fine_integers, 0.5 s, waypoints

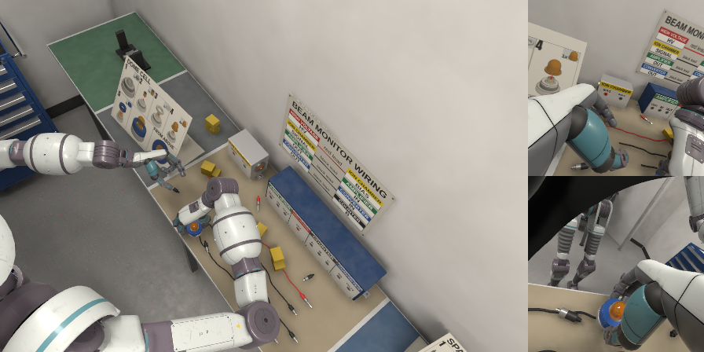R 508 -112 918, -1 -1 -100, -71 70 0, 48, tips 21 22 153, 34 90 154, 9 90 154. L 590 27 1028, -5 -78 -63, -100 7 0, 29, tips 21 -24 153, 22 -92 155, 9 -54 92. Camera 116 -538 2293, 46 21 -86, 53 -85 8
50791,-11155,91839,12051,-28898,37,4755,2096,2223,15301,3397,9042,15434,906,8995,15387,59012,2743,102834,16213,-17358,7765,2942,2149,-2352,15346,2169,-9229,15502,873,-5438,9230

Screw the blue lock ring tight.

50774,-11236,91132,-2578,-31230,31,3232,2407,4886,14710,3281,7576,15234,889,7829,15112,59025,2706,102849,16220,-17361,7761,2975,2134,-2354,15346,2177,-9295,15497,868,-5478,9226
